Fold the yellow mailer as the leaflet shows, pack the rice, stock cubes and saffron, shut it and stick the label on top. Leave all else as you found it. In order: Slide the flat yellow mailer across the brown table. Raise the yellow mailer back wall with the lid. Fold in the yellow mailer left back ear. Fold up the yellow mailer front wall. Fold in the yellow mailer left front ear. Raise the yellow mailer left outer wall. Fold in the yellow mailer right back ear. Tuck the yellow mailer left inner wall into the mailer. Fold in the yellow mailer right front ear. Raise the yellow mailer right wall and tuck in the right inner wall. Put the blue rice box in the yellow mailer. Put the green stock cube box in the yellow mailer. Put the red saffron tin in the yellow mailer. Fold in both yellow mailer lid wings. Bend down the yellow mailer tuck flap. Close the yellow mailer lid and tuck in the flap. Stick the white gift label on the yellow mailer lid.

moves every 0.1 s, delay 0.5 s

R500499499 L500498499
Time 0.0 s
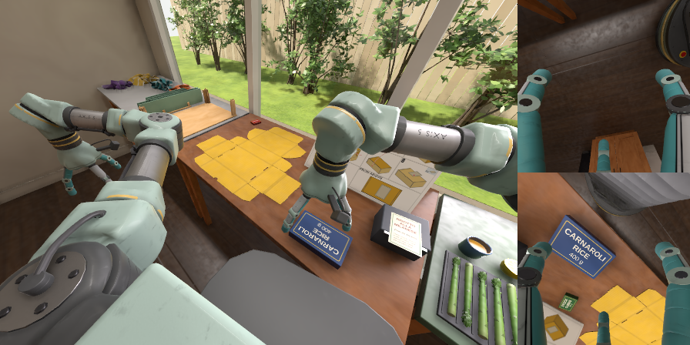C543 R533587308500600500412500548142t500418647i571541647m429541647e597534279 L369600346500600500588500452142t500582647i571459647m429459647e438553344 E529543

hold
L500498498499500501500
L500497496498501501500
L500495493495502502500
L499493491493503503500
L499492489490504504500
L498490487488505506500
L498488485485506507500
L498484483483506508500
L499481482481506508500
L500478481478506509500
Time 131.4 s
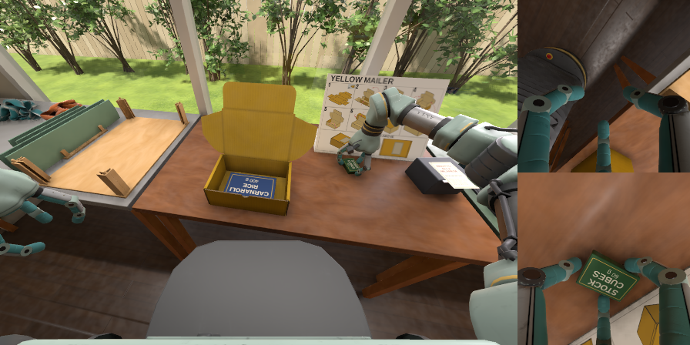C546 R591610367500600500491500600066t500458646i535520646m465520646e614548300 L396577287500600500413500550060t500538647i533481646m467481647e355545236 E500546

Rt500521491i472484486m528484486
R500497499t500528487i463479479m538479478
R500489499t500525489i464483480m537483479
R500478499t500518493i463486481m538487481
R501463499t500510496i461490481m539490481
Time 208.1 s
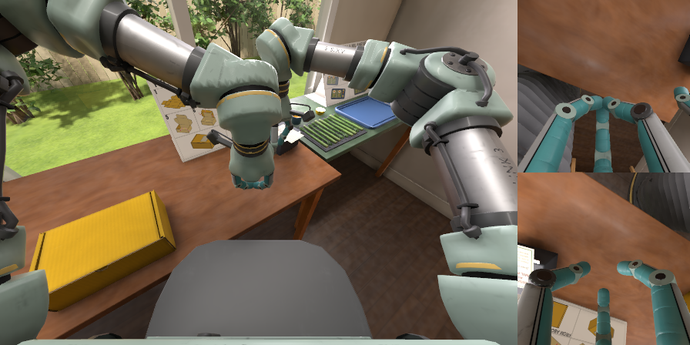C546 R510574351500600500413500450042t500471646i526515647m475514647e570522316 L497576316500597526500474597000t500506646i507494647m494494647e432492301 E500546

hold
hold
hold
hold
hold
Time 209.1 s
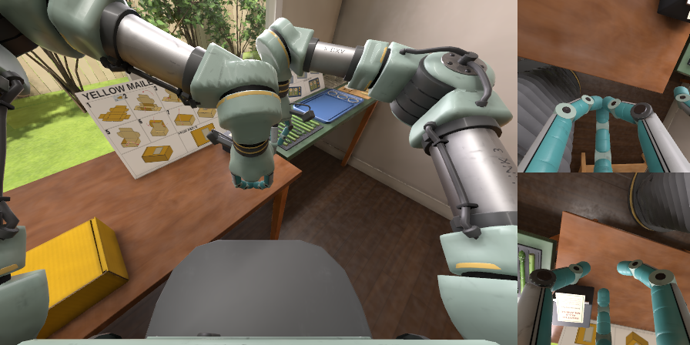C546 R510574351500600500413500450042t500471646i526515647m475514647e571522316 L497576316500597526500474597000t500506646i507494647m494494647e432492301 E500546

R499502507516482498500t500505500 L457491509502496500500t500514500i510494500m489493500
R499503507516481499500t500505498i492496497m509495497 L456491510502496500500t500515500i510494500m489493500
R499503507517481499500t500501501i499499500m501500500 L456491510502496501500
R500504507516481499500t500500501 L457491510502496501500t500504500m496498500
R500504507516481499500m497502501 L457491510502496501500i502500500m498500500
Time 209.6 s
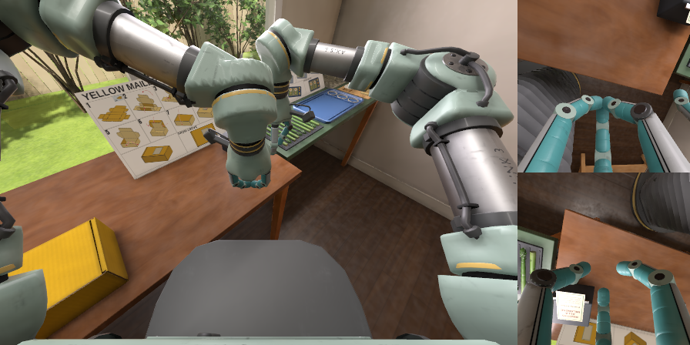C546 R510575352500600506417503444036t500474646i523513647m477513647e572522316 L492575317500596527499473596000t500506646i507494647m493494647e425492299 E500546

R500504507516481499500 L457491509502496500500m499501500
R500504508516481499500 L457491510502496500500e464503478
R500504508516481499500 L457491510502496501500m500501500
R501503508516481499500 L457491510502496501500t500499501
R501503508516481499500 L457491510502496501500
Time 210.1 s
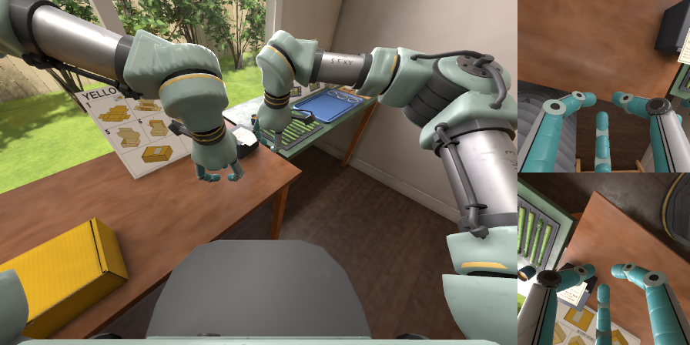C546 R510576356497596528434519427028t500477647i519511646m481511647e577523315 L475572322498596529494471595027t500522646i517488647m482487647e409493293 E500546

R501504508517481499500 L457491510502496501500i500501500m500501500
R500504508517481499500 L457491510502496501500
R501504509516481499500 L460491509502496501500
R501504509516481499500 L471493506
R502505509516481499500 L484495503501498500500
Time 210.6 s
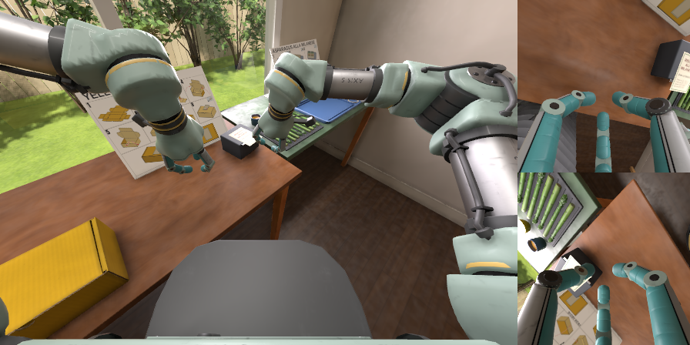C546 R509578360489588546456537419029t500477647i520511647m480512647e584527314 L457569326496595532489468594026t500521646i518489647m482489647e395494283 E500546

R502505508516481499500
R502506508516481499500
R502506508516481499500
R501507508516481499500
R501507508516481499500
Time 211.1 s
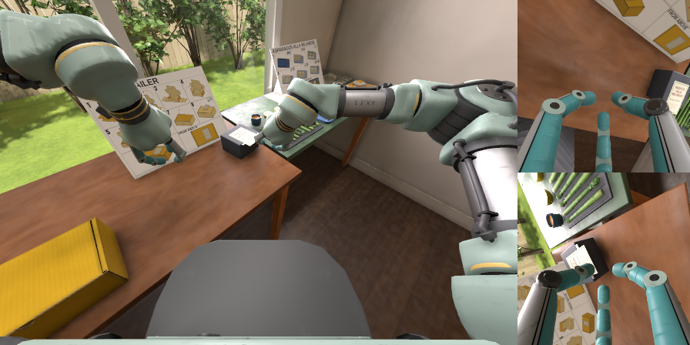C546 R509580365476576560478556420029t500477647i520511647m480512647e592533312 L442566330494594533484466593026t500521647i518490647m482489647e385498275 E500546

R501507508517481499500
R500508508517481499500e516522491
R500509507517481499500
R500510506516481499500
R501511504516481499500
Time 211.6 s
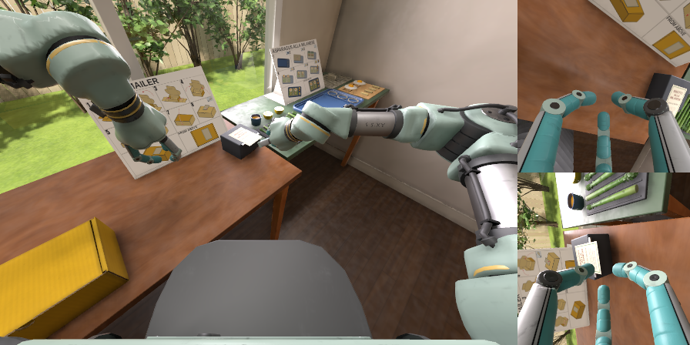C546 R509582368462564567497571430029t500477647i520511647m480512647e599540310 L441566330494594534483466593026t500521647i518490647m482489647e384498275 E500546

R501511503516481499500
R501512503516481499500e510524491
R499516503515483499500e504528494
R498520503513485500500e502528495
R498517502509490500500e500521497
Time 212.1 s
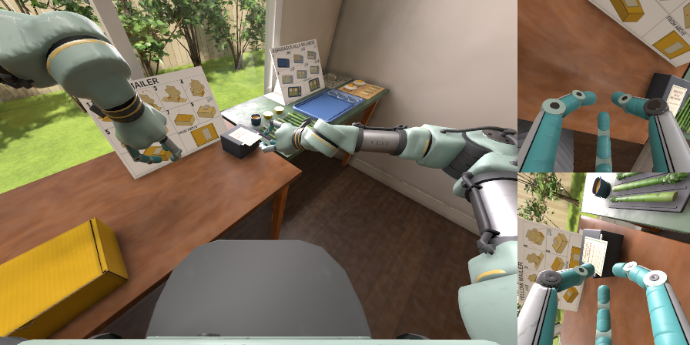C546 R508586372443548567516586452029t500477647i520511647m480512647e607550305 L441566330494594534483466593026t500521647i518490647m482489647e385498275 E500546

Re499511499
hold
hold
hold
R495499506t500503499i497499499m503498499e491503506
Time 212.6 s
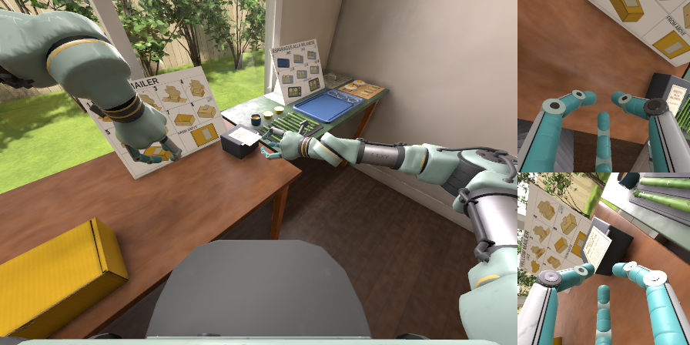C546 R507591374429537560526593474029t500477647i520511647m480512647e609558303 L441566330494594534483466593026t500521647i518490647m482489647e384498275 E500546

R489500513t500508497i491495496m509495496e485504510
R483501519t500504499i496498499m504498499e478503515
R481501520t500507497i491495496m509495496e476500516
R479500518t500497501i503502502m497502502e475499516
R480498516e476496515
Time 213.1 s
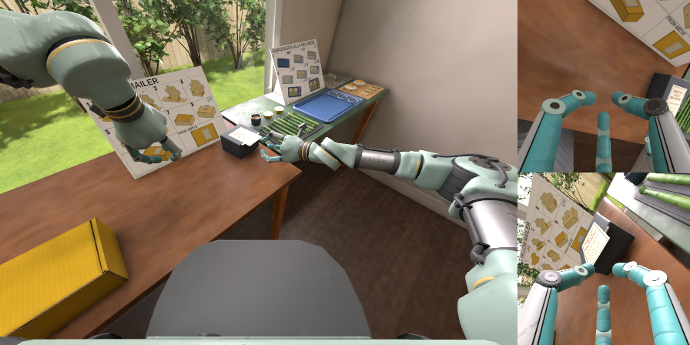C546 R507594374426534558527594479029t500478647i520511647m481511647e609561302 L441566330494594534483466593026t500521647i518490647m482489647e384498275 E500546

R485498511500500500500e483498510
hold
hold
Rt500503500i497498500m503498500
Ri496498500m504498500
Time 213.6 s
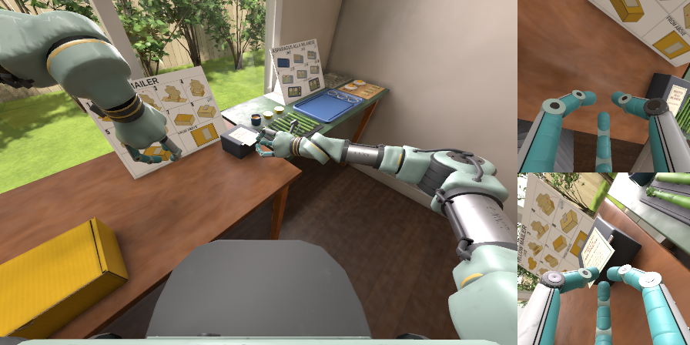C546 R500594382426534558527594479019t500482645i515508645m485509645e600562308 L441566330494594534483466593026t500521647i518490647m482489647e385498275 E500546

Rt500504500i496498500m504498500
Rt500504500i496498500m504497500
Ri496498500m504497500 L501499499
Rt500504500i496498500m504497500
Rt500504501i496497500m504498500
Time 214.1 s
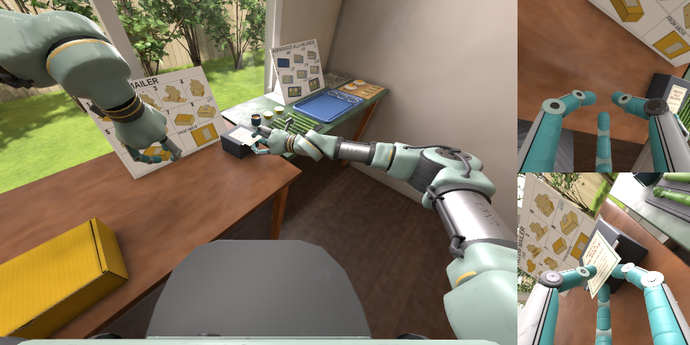C546 R498594384426534558527594479019t500482646i515509646m485509646e598562309 L441566330494594534483466593026t500521647i518490647m482489647e385498275 E500546

Ri496497500m504498500
Rt500504500i496497500m505498500
Rt500506500i495497500m505497500
Rt500506497i493496496m507496496
Rt500516490i480489485m519488485
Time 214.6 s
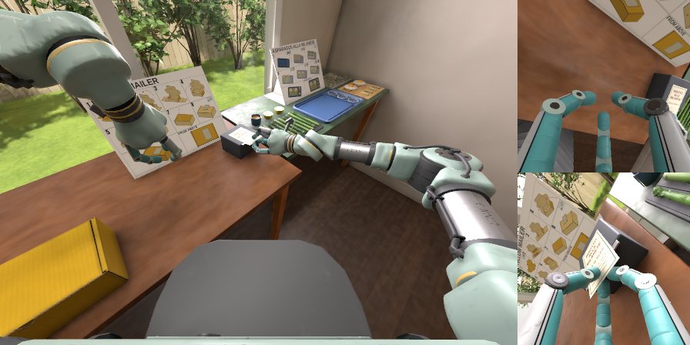C546 R498594384426534558527594479007t500488646i510506647m490505647e598562309 L441566330494594534483466593026t500521647i518490647m482489647e385498275 E500546

Rt500525481i470482471m530482471
Rt500527480i468482468m532482468
R501498498t500527481i468482469m532482469
R503493497
R504485495
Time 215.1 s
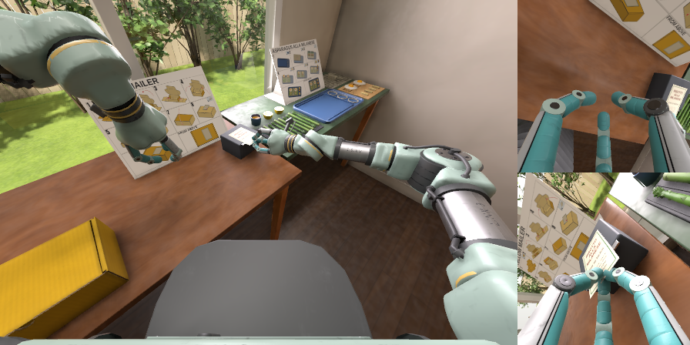C546 R497594384426534558527594479000t500491647i506503647m494503646e598562309 L441566330494594534483466593026t500521647i518490647m482489647e385498275 E500546

R506475494
R508465493m531482470
R507454494
R505449494e506454499 L500499499e500501502
R503459495 Le502498501
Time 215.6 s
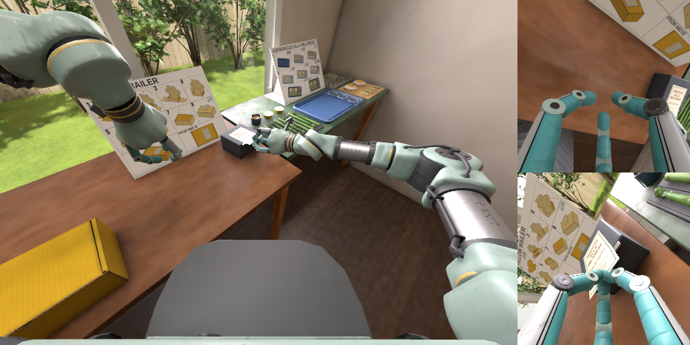C546 R498593383426534558527594479000t500493645i505503646m495503645e598561309 L441566330494594534483466593026t500521647i518490647m482489647e385498275 E500546

R502476496
hold
hold
R500498499
hold
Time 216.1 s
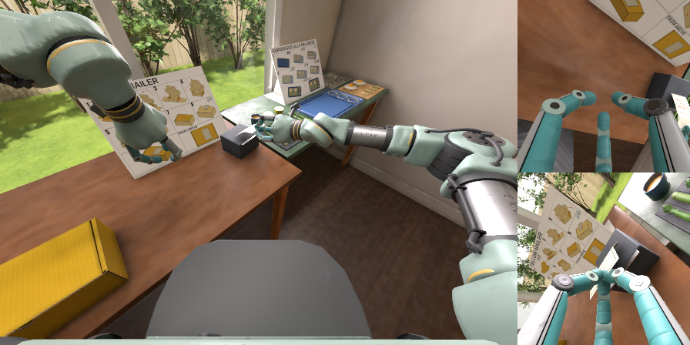C546 R500576382426534558527594479000t500493645i505503645m495503645e602547308 L441566330494594534483466593026t500521647i518490647m482489647e385498275 E500546

B499501500
B496504499
B491509498
B485514496
B479519495
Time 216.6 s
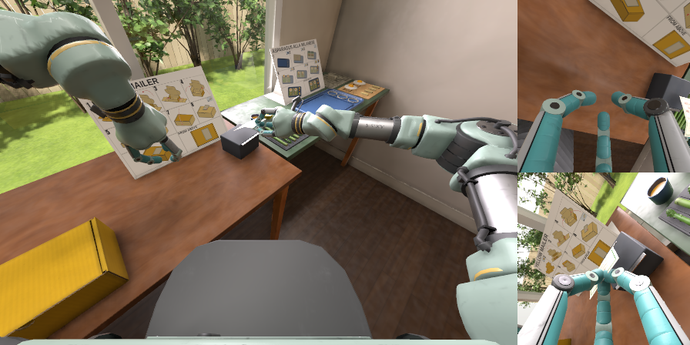C546 R500574381426534558527594479000t500493645i505503646m495503645e602545308 L441566330494594534483466593026t500521647i518490647m482489647e385497275 E500546

B474523494
B470528494
B466532493
B462536491
B457539490
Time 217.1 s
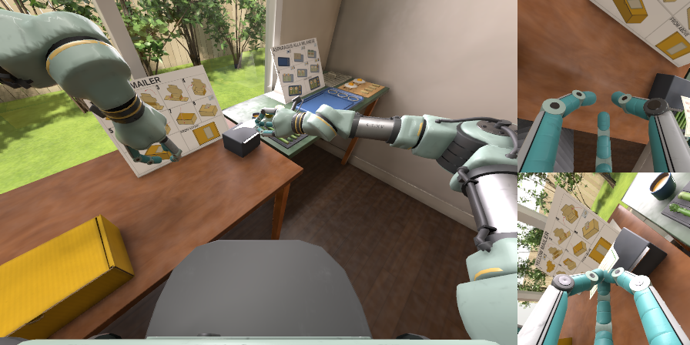C546 R500574381426534558527594479000t500493645i505503646m495503645e602545307 L441566330494594533484466593026t500521647i518490647m482489647e384497274 E500546

B454543490
B451546489
B448549488
B445551488
B444552488
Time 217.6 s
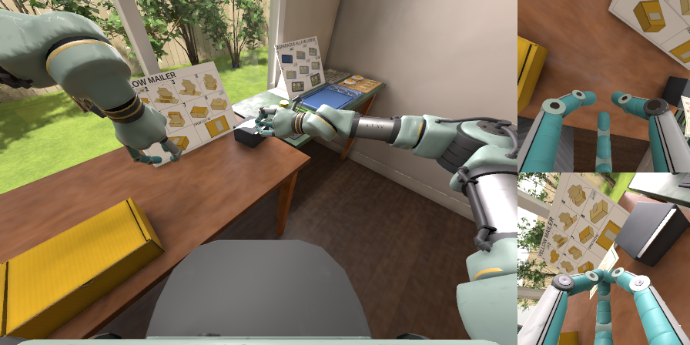C546 R500575381426534558527594479000t500493645i505503646m495503645e602545308 L441566330494594533483466593026t500521647i518490647m482489647e385497274 E500546

B443553487
B442554487
B441555487
B441555487
B442555487
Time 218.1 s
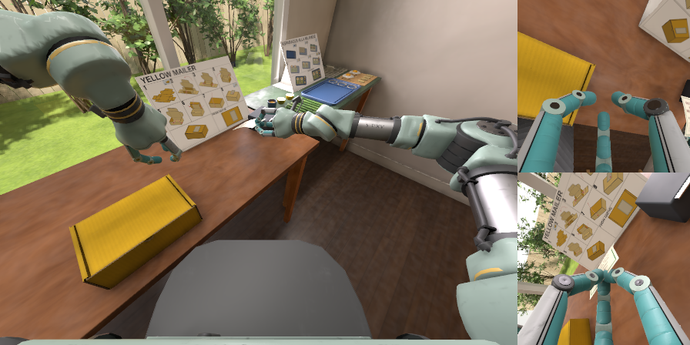C546 R500574381426534558527594479000t500493645i505503645m495503645e602545308 L441566330494594534483466593026t500521647i518490647m482489647e385497275 E500546

B444554487
B445552487
B447549488
B449547489
B452545490
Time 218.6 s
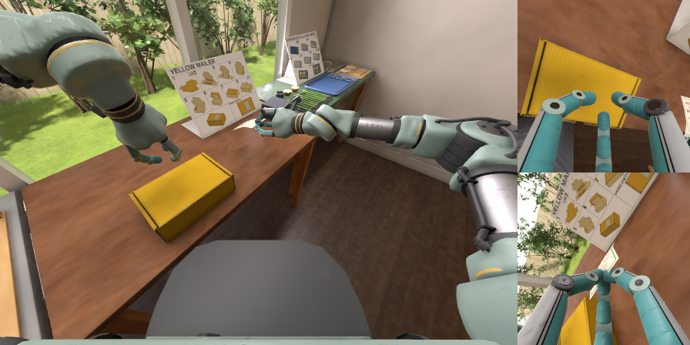C546 R500574381426534558527594479000t500493645i505503645m495503645e602545308 L441566330494594534483466593026t500521647i518490647m482489647e385497275 E500546

B455542490
B459538491
B464534492
B468530493
B473525493
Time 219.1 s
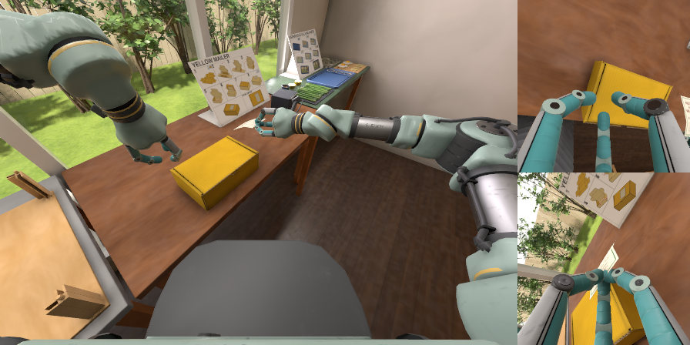C546 R500574382426534558527594479000t500493645i505503646m495503645e602545309 L441566330494594534483466593026t500521647i518490647m482489647e385497275 E500546

B477521494
B482516496
B487512498
B493507499
hold
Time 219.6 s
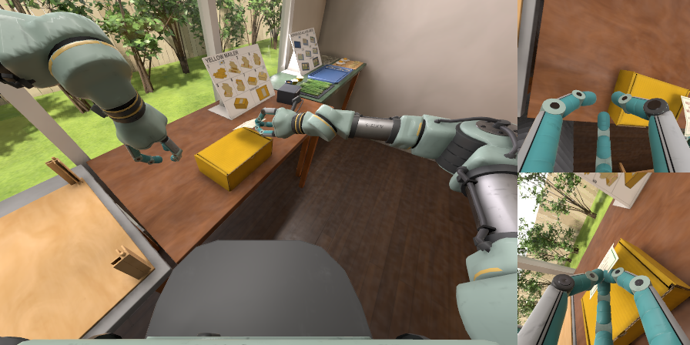C546 R500574382426534558527594479000t500493645i505503645m495503645e602545309 L441566331494594534483466593026t500521647i518490647m482489647e386497276 E500546

hold
hold
hold
hold
hold
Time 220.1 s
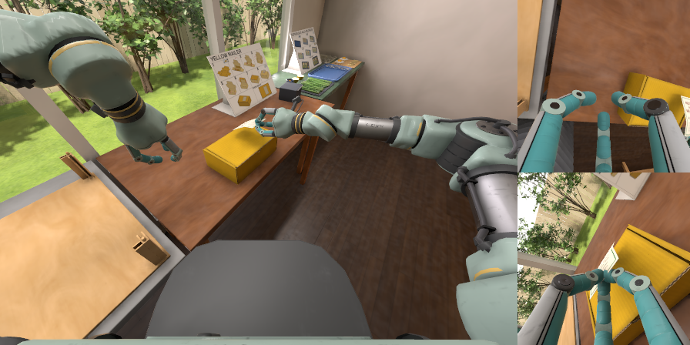C546 R500574382426534558527594479000t500493645i505503645m495503645e603545309 L441566331494594534483466592026t500521647i518490647m482489647e386497276 E500546

hold
hold
R495509490500499500500 L511501517
R490518482 L522502536501499500500
R490526482 L532504552
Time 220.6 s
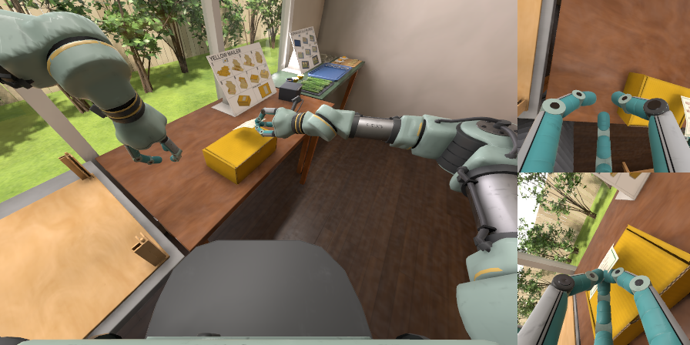C546 R500574381426534558527594479000t500493645i505503645m495503645e602545308 L441566330494594534483466593026t500521647i518490647m482489647e385497275 E500546

R495528490 L535505558
R499526496 L536505558501499500500
R499524497500499501500 L535504557502499500500
R499516498 L535504557
L535504557
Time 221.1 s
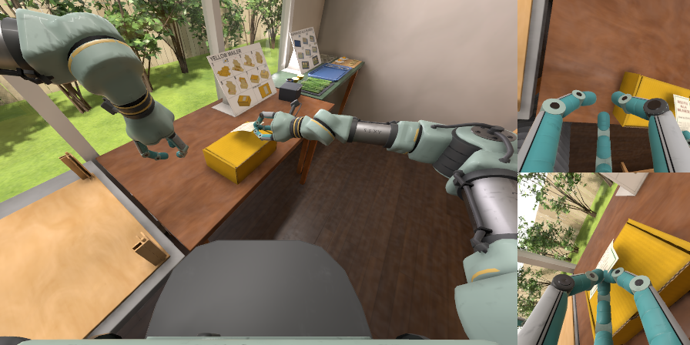C546 R498579378426535557528594479000t500493645i505503645m495503645e602551308 L446567339494594534483466592025t500521647i518490647m482489647e391497282 E500546

R500502499 L535505558502499500500
L535506557
L534512555
L534520552502499500500
L532531547
